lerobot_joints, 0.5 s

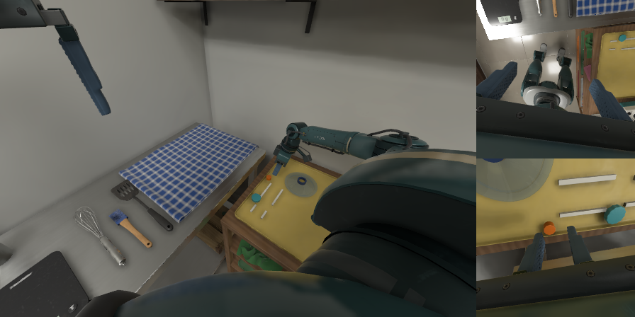R joints 36 68 -51 71 -91 67 -33, 442 -499 868, 11 19 -98, -47 88 12, 35. L joints 141 19 -100 91 138 -97 71, 351 33 1337, 0 0 -100, 0 -100 0, 110. Torso joints 489. Base. Head -35 42. Camera 98 -48 1424, 61 -43 -67, -57 -82 0
{"right_j1.pos": 36.0, "right_j2.pos": 68.3, "right_j3.pos": -51.4, "right_j4.pos": 71.2, "right_j5.pos": -90.8, "right_j6.pos": 66.6, "right_j7.pos": -33.3, "right_grip.pos": 32, "left_j1.pos": 141.0, "left_j2.pos": 18.6, "left_j3.pos": -100.4, "left_j4.pos": 91.2, "left_j5.pos": 138.1, "left_j6.pos": -96.5, "left_j7.pos": 71.1, "left_grip.pos": 100, "t1.pos": 489.4, "forward.pos": 0.0, "left.pos": 0.0, "turn_left.pos": 0.0, "pan.pos": -34.9, "tilt.pos": 42.0}

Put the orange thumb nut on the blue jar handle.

{"right_j1.pos": 44.5, "right_j2.pos": 57.0, "right_j3.pos": -57.0, "right_j4.pos": 64.2, "right_j5.pos": -107.8, "right_j6.pos": 73.4, "right_j7.pos": -15.9, "right_grip.pos": 32, "left_j1.pos": 141.0, "left_j2.pos": 18.6, "left_j3.pos": -100.4, "left_j4.pos": 91.3, "left_j5.pos": 138.1, "left_j6.pos": -96.5, "left_j7.pos": 71.1, "left_grip.pos": 100, "t1.pos": 489.7, "forward.pos": 0.0, "left.pos": 0.0, "turn_left.pos": 0.0, "pan.pos": -34.9, "tilt.pos": 42.0}
